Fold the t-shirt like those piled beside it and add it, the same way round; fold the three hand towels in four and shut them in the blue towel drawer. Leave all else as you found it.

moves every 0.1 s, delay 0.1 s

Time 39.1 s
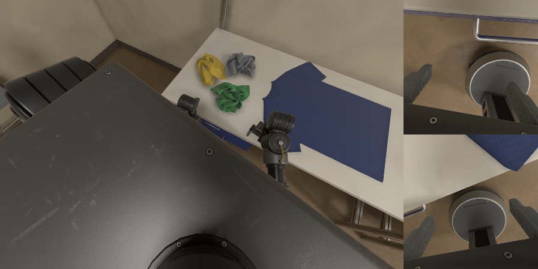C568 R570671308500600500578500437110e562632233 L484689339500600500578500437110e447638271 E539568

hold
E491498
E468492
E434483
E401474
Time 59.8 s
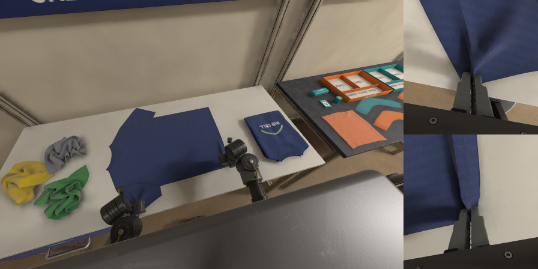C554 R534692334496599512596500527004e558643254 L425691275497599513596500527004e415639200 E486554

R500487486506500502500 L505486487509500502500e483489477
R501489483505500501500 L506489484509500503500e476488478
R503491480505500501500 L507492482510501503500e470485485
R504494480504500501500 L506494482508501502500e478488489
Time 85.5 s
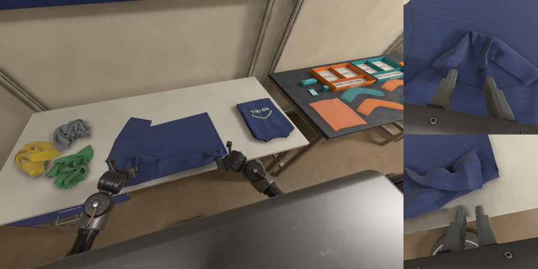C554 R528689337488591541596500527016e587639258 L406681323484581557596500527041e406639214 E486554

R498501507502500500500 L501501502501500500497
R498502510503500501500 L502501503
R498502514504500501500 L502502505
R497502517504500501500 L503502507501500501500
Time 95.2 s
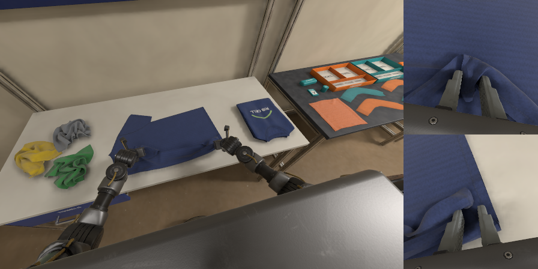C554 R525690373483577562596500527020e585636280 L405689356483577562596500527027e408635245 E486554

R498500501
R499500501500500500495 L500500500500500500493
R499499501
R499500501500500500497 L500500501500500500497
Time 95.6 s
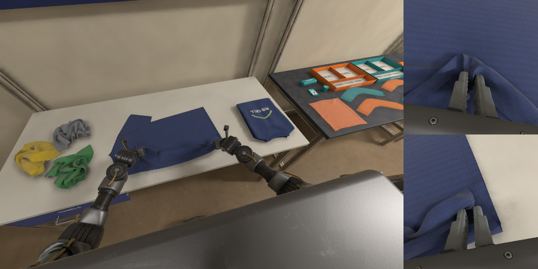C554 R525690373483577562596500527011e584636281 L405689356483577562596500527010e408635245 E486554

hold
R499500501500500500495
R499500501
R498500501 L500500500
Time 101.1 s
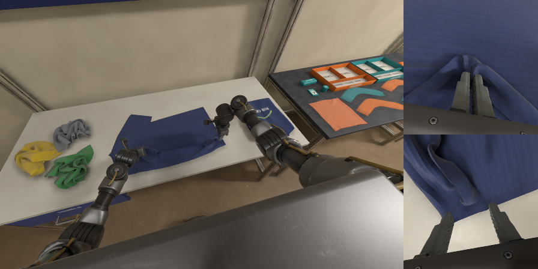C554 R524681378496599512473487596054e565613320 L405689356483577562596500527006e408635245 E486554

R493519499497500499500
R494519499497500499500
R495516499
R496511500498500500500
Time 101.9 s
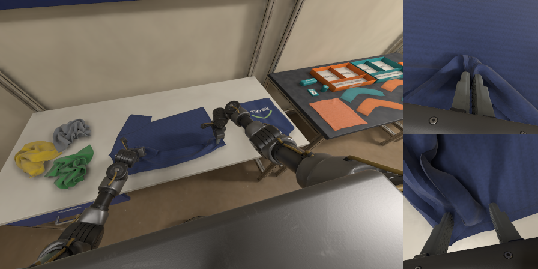C554 R521690377498600507473493596054e560612322 L405689356483577562596500527006e408635245 E486554

R501500500500500500494
R500500500
hold
hold
R500499500500500500492
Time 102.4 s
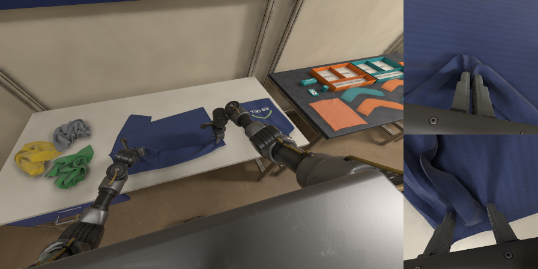C554 R521690377498600507473493596048e560612322 L405689356483577562596500527006e408635245 E486554

hold
R500500501
hold
R500500500500500500492
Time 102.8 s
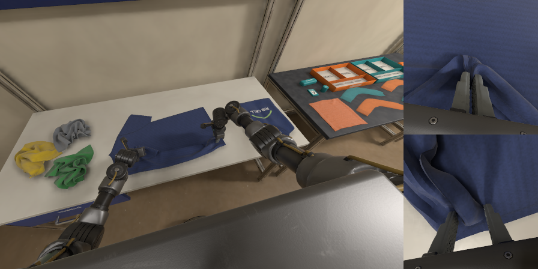C554 R521690378498600507473493596040e560612322 L405689356483577562596500527006e408635245 E486554

hold
R500500500
hold
R500500501500500500490
R500500500500500500490
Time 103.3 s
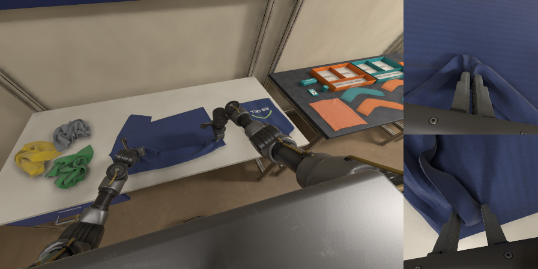C554 R521690378498600507473493596032e560612322 L405689356483577562596500527006e408635245 E486554

hold
hold
R500500500
R500500500500500500492
R500500501
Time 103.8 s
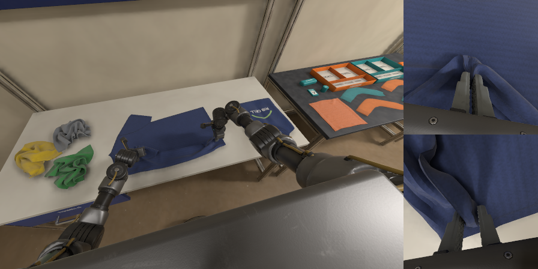C554 R521690378498600507473493596022e560612322 L405689356483577562596500527006e408635245 E486554

hold
hold
hold
R500500500500500500494
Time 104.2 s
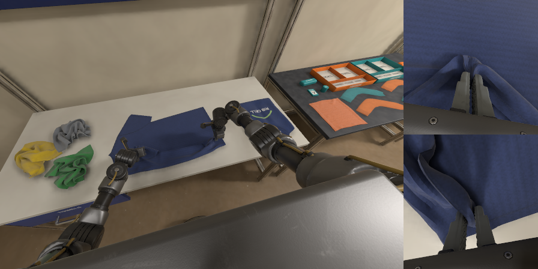C554 R521690378498600507473493596014e560611322 L405689356483577562596500527006e408635245 E486554

hold
R500500500500500500503
hold
R500500500500500500495
hold
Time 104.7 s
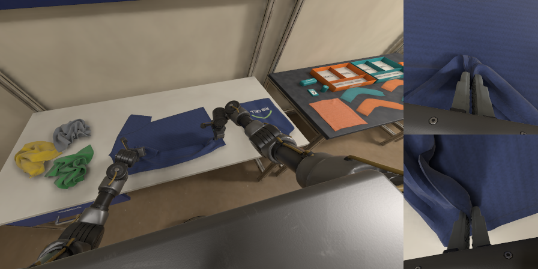C554 R521690378498600507473493596007e560611322 L405689356483577562596500527006e408635245 E486554

hold
hold
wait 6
Le508502500
Le522507498
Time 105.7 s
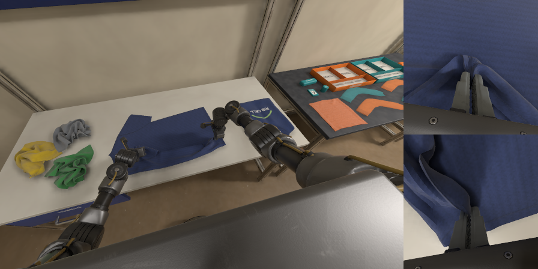C554 R521690378498600507473493596003e559611322 L405689356483577562596500527006e408635245 E486554

R500500500 L501500500e535509498
Le541509500
Le543506503
Le543504505
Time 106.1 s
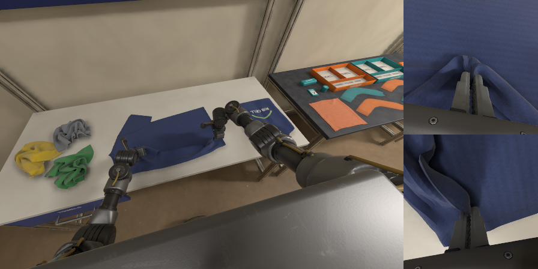C554 R521690378498600507473493596003e559611322 L405689356483577562596500527006e419638245 E486554

Le542501508
Le542498510
R500499500 L500499500e535496511
R500498500 L501497499e522497506
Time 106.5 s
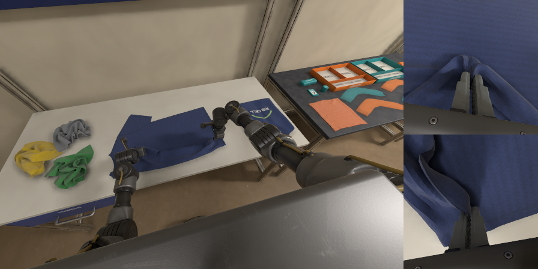C554 R521690378498600507473493596003e559611322 L405690356483577562596500527006e435639248 E486554

R500496499501500500500 L500493498e509500500
R501493498502500500500 L500488495
R502490496503500501500 L501483493500500500500
R503487495504500501500 L504477490
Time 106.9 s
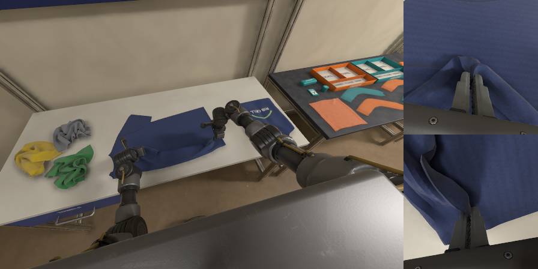C554 R521689378498600508473492596003e560612322 L405687355483577562596500527005e441638248 E486554

R505486494504500501500 L505474488
R506486492504500501500 L505473485
R505486491504500502500 L504474483
R504488490504500501500 L505476481
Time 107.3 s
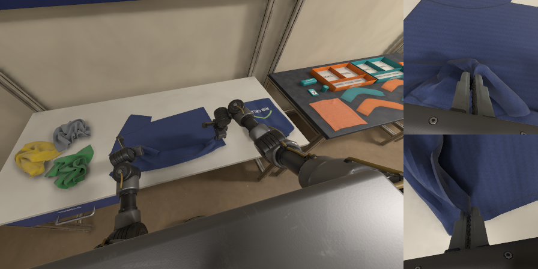C554 R522684376497599513473486595003e565615318 L406678351483577562596500527005e443640244 E486554

R505488490505500501500e513507491 L506477480
R506490490505500501500e521501496 L506479478
R506491489505500502500e528497498 L507479477501500500500
R507492487506500502500e529498496 L508479474
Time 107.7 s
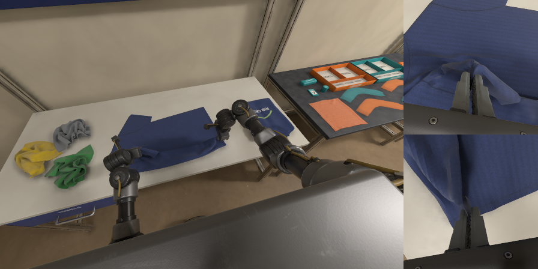C554 R525679372495598520474479594003e571618315 L409669343483577562596500527005e443641237 E486554

R507492485507500502500e528501491 L509479471502500501500
R507492483507500502500e528502489 L508479468502500501500
R507492483507500502500e529500490 L509480466503500501500
R507493483507500502500e530498490 L510483465
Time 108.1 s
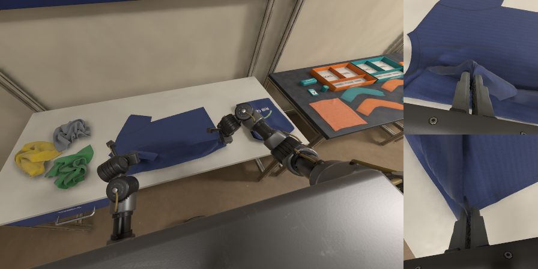C554 R527676366493596529474471592003e582618312 L412660332482575564596500527006e439643226 E486554

R508494483507500502500e530497490 L510486464502500501500
R508496482507500503500e531496489 L510490464502500501500e488500485
R508497483506500502500e529496490 L511496464
R508500482e522497489 L511502464500500500500e535500473
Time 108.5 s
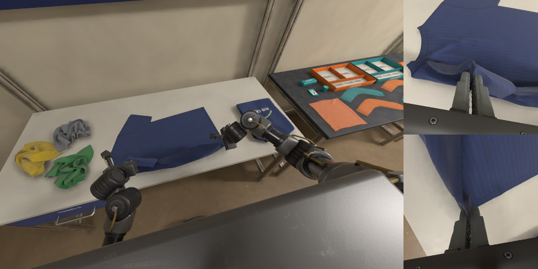C554 R530673360490592538476461589003e594617309 L416654318482572567596500527006e428643217 E486554

R508501482 L511507465e523497463
R507504481 L509513464499499500500e499494453
R506505481500500500500 L509517465499500500500
R506506482 L509521464499500500500
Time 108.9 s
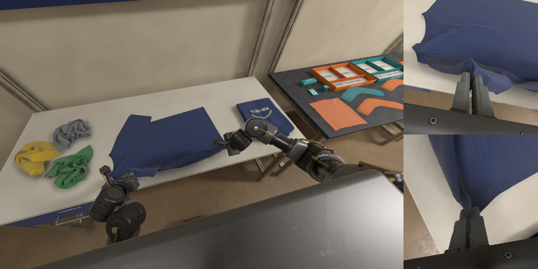C554 R533674353489591540476458588003e599617305 L420656304481573566596500527005e435642204 E486554

R506507482 L510522465499500500500
R508507483 L511522467499500499500
R508508483 L511521469498500499500
R506507483 L510520470
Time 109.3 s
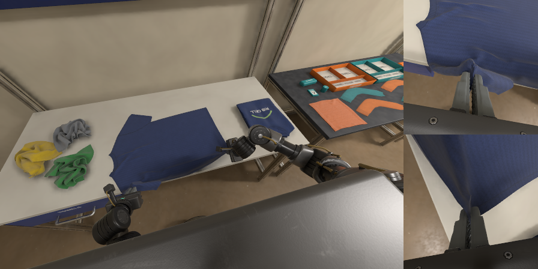C554 R536676346489591540476458588003e605618300 L425664291481574565596500527005e424637186 E486554

R505507484 L509518471498500499500
R505507485 L508517472497501499500
R505508485 L508517473496501499500
R505507485 L508516475496500499500
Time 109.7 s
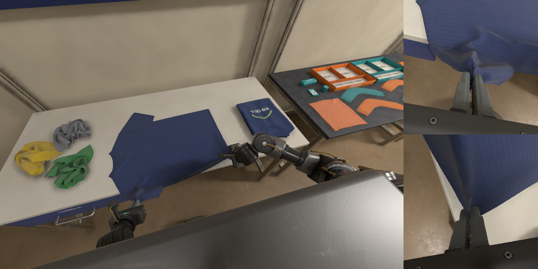C554 R538679340489591540476458588003e609618295 L428672279483576563596500527005e420632176 E486554

R505507486 L507516476497500499500
R505507487 L507515477497500499500
R504508487 L506515479497500499500e494492490
R504506489 L505512483497500499500e496495493
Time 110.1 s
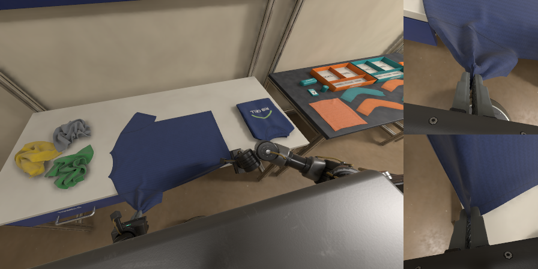C554 R540682334489591540476458588003e612618290 L431678270484579559596500527005e418627169 E486554

R503505492 L503510487497500500500e497496495
R501503495 L503506491
R501502497 L502504495
hold
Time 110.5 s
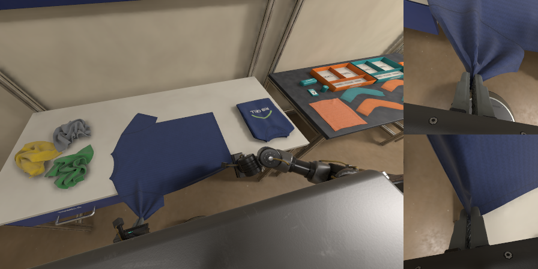C554 R541685331489591540476458588003e616618287 L433682264484581557596500527005e417626166 E486554

hold
hold
hold
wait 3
R499499502 L498496504
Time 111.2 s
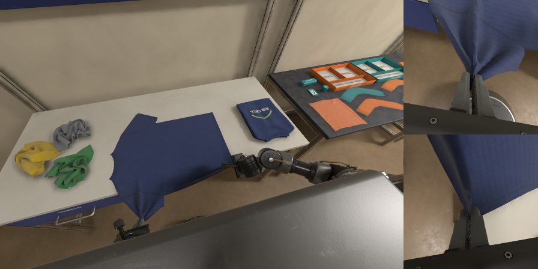C554 R541685330489591540476458588003e616617287 L433682264484581557596500527005e417626166 E486554

R498497504499500500500 L497492509501500500500
R497495506497500500500 L495485517503500500500
R497494508496500499500 L493480523504500501500
R497493510495500498500 L492477527504500501500
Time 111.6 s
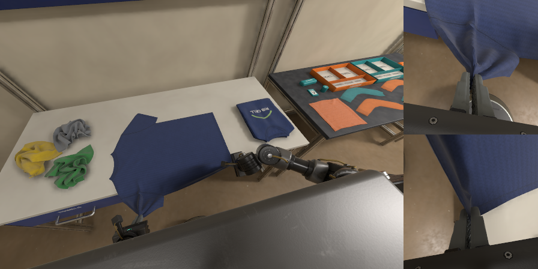C554 R541684332489592538476460588003e614618288 L431679268484580558596500527005e417627168 E486554

R498493510495500498500 L491476529504500501500
R498492511495500498500e484496526 L492477528504500501500
R498493510495500498500e487492528 L492477527504500502500
R499494508e491490524 L494482521503500501500
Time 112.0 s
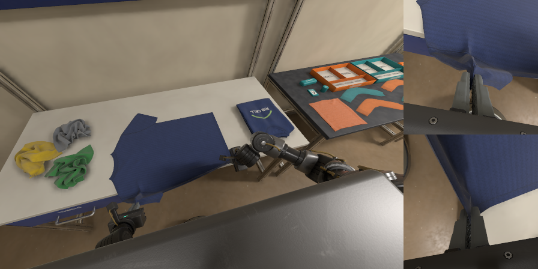C554 R540681336491594533475466591003e607619296 L428669279483576563596500527005e421631175 E486554

R499496505497500499500e495492517 L496487514502500501500
R500498502 L498493507
hold
hold
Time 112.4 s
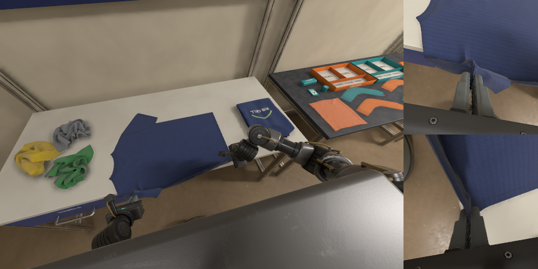C554 R539679337492595529475469592003e604615303 L427665284482575564596500527005e426634179 E486554

R500499500
hold
hold
hold
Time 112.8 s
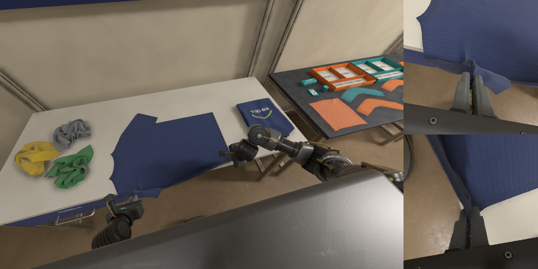C554 R539679338492595530475469592003e604615303 L427665284482574564596500527005e426635180 E486554

R500500499 B501500500
R501500496 B503500500
R502500494 B505500500
R502501493 B508500500
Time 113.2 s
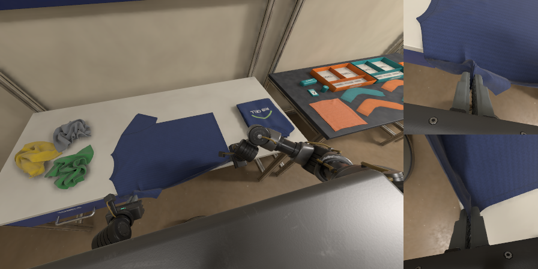C554 R539679337492595530474469592003e604615303 L427665284482574564596500527005e426635180 E486554

R502500491 B510500500
R503500489 B511500500
R503500487 B513500500
R504500484 B515500499
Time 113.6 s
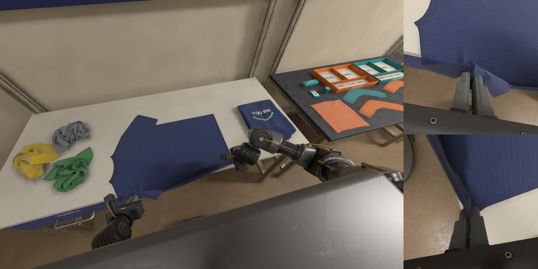C554 R541679333492595530474469592003e606616301 L427665284482574564596500527005e426635179 E486554

R504501484 B515500499
R504501484e507497497 B515500500
R504500483e507496499 B516500500
R504499483e507495500 B517500500
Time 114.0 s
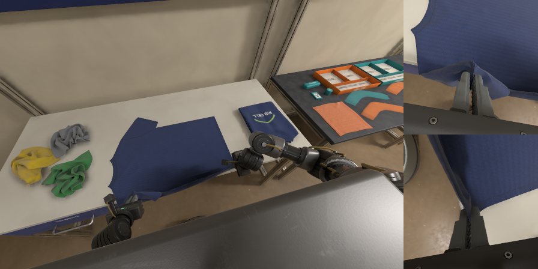C554 R542679327492595530475469592003e608616298 L427665284482574564596500527005e426635179 E486554

R504500483e506497499 B516500500
R504500484e506497499 B516500500
R504500485e505498500 B514500500
R504500487e504498500 B513500500
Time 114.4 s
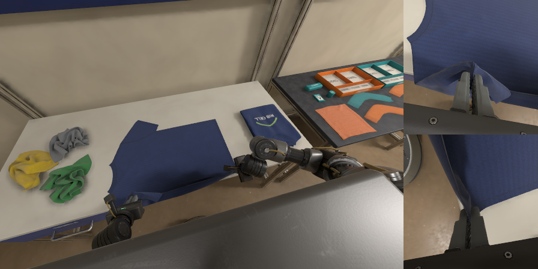C554 R544679320492595530475469592003e610614298 L427665284482574564596500527005e426635179 E486554

R503500488e503498500 B511500500
R503500490e503498500 B510500500
R502500491e502498500 B508500500
R501500494e501499500 B506500500
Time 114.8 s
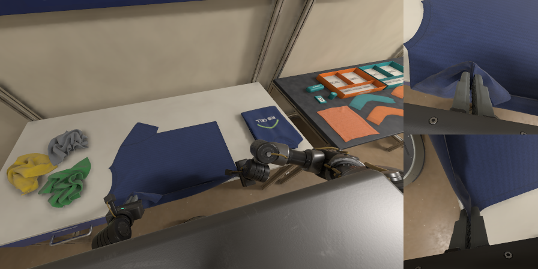C554 R545679316492595530474469592003e612613298 L427665284482574564596500527005e426634179 E486554

R501499496e501499500
Re501500500
hold
R500500500
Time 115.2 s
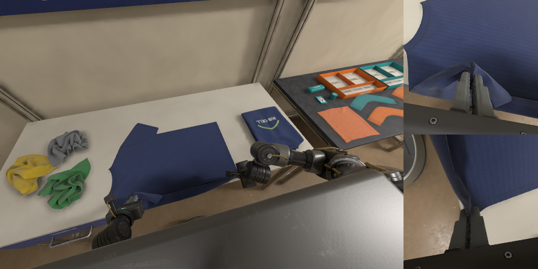C554 R545679314492595530474469592003e612613299 L427665284482574564596500527005e426634180 E486554

hold
hold
hold
hold
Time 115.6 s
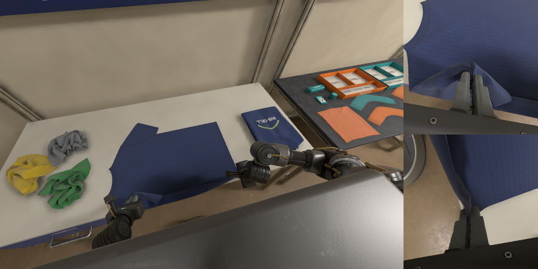C554 R545679315492595529474469592003e612613299 L427665284482574564596500527005e426634180 E486554

hold
L499499501500501500500
R499499502e499496507 L499497504
R499499504499500500500e498493511 L497495507500503500500
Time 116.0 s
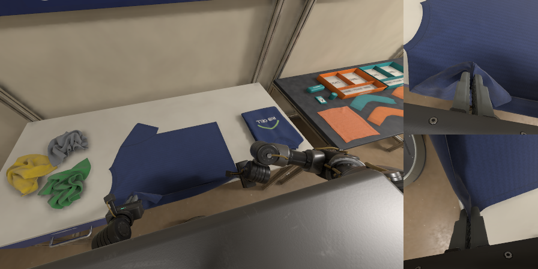C554 R545679315492595530474469592003e612613299 L426665284482574564597500526005e425634180 E486554

R499498506e497491513 L496493510500505500500
R499498507498500499500e496492513 L494492514500507500500
R498497507497500499500e495491514 L494492517500507499500
R497498508497500499500e495492515 L494492520500508499500
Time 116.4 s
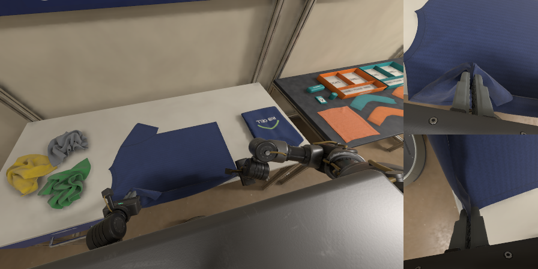C554 R545679317492596528474471592003e611610303 L425662289487574566598500520005e418635184 E486554

R497499509497500499500e496492515 L494493521501509500500
R497499510e496492513 L494495521501510500500
R498499510497500500500e497491511 L495497521500510500500
R498500508497500500500e497492510 L495501518497509499500
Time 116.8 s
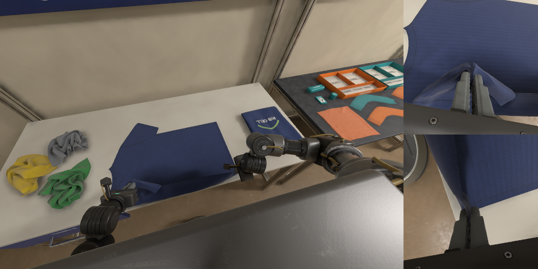C554 R544678320493597525474474593003e609607309 L423660297494573568600500508005e389628196 E486554

R499501507496500499500e496493510 L497503515495508499500
R499501507496500499500e495493510 L495506514493507500500e449444568
R499503508495500499500e494492511 L494511516491508500500e468454567
R498504508495500499500e494492511 L490515518489508501500e482466560
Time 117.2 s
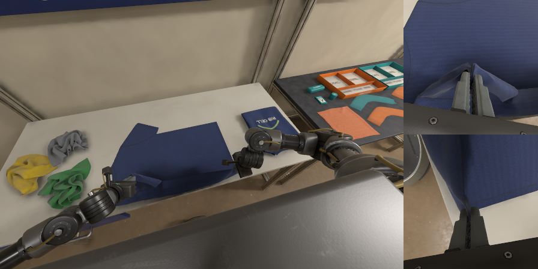C554 R543679323494598520474480594003e608604313 L421661305501577564600501498005e362608220 E486554

R498504508495500499500e493493511 L490518519488509500500e494480548
R498504508495500499500e493493510 L492518519489509500500e501489538
R498505507495500499500e493494510 L494517518489509500500e504494532
R498505506495500499500e492493510 L496516516488509501500
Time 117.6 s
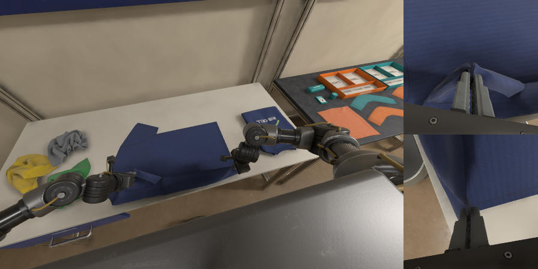C554 R542680327496599513474486595003e605601317 L417667312506585552599501487005e358599238 E486554

R499505506495500499500e493494509 L497516513485507503500
R500505505496500499500e493494508 L497516511483505504500
R500505505496500499500e493494508 L498516509482504505500
R500505504496500499500e493495507 L498516507481504505500e523493547
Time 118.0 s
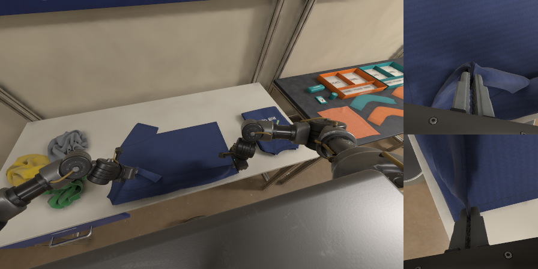C554 R542682329498600507474492596003e603599320 L416673317507594534598500478005e362598253 E486554

R499505504496500499500e493495507 L498516506481505505500e525491547
R499505503496500499500e492495507 L498514506481504505500e526488547
R499505503496500499500e492495508 L499513505481504505500e529487545
R500504503494500498500e489493510 L499510505481503505500e532485546
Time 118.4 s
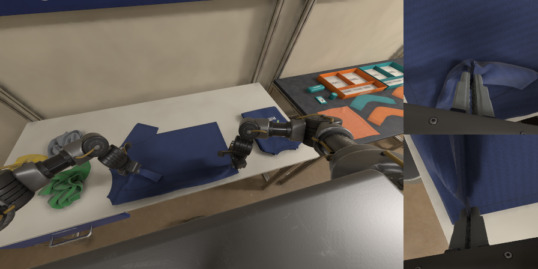C554 R542684330499600502473498596003e600597323 L415680320503600509596500472005e371595270 E486554

R500505503490500497500e484491514 L499509504481502506500e536485544
R499504503487500496500e478489517 L499507503481501506500e542487542
R499504502486500496500e476488517 L498506503481500507500e548489540
R499503501485500496500e474488516 L498505502481500507500e556491538
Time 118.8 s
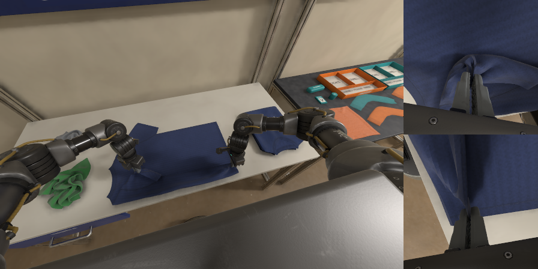C554 R541686331503599488474512596003e594594328 L415683321496599484595499470005e384590287 E486554

R500503501486500496500e474490515 L499505501481500507500e565495535
R500501502487500496500e474491513 L500503501483500506500e572499529
R500501501489500497500 L499502499485500505500
R500500501492500498500e482495507 L500501500489500504500e576510511
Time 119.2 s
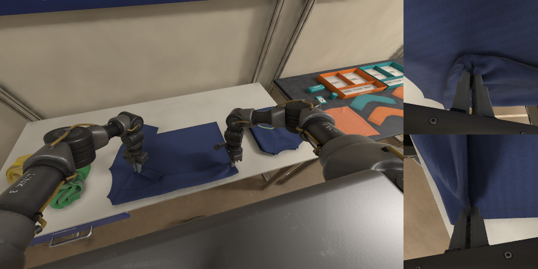C554 R541687332508595471475530592003e584590333 L414685321488591460595500470005e408587300 E486554

R500501500495500498500 L501500501494500503500
R500500500497500499500e490495505 L500497504497501502500
hold
hold
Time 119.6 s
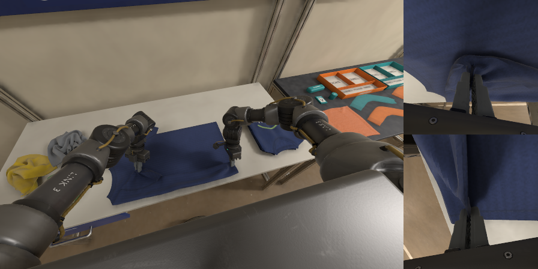C554 R541688332510593464475537590003e578588336 L414685322485587453595500470005e429591303 E486554

hold
hold
L500500500
R500499500500500500512 L500500500500500500528
R500499501501500500500
